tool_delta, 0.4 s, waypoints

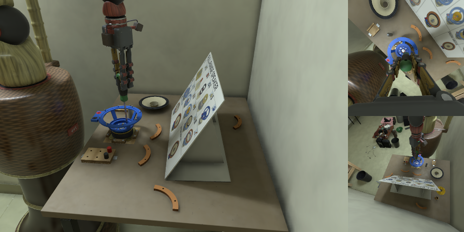R -174 324 808, 0 100 1, 73 1 -69, 31. Camera 539, 0 49 87, 100 1 0

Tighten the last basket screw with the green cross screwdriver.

R499499499500499391491
